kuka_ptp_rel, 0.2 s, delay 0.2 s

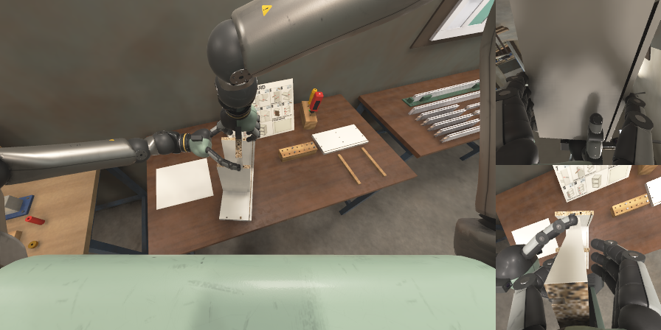R joints 126 4 -114 112 -63 4 -75, 510 27 443, 38 2 -92, 2 -100 -1, 40, tips 0 -30 145, 23 28 147, 0 28 147, -23 27 147. L joints 72 55 -110 102 14 42 -46, 496 37 404, 0 -100 -1, 93 0 38, 126, tips 0 83 141, 23 -79 144, 0 -79 143, -23 -79 144. Torso joints 923. Base. Head 0 57. Camera 126 2 856, 54 0 -84, 0 -100 0

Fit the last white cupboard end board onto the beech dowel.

R: GRIP(28.8)
R: SET_thumb({thumb_x 0.0, thumb_y 1.9, thumb_z 0.0})
R: SET_index({index_x 0.0, index_y -2.0, index_z 0.0})
R: SET_middle({middle_x 0.0, middle_y -1.9, middle_z 0.0})
R: SET_ring({ring_x 0.0, ring_y -2.0, ring_z 0.0})
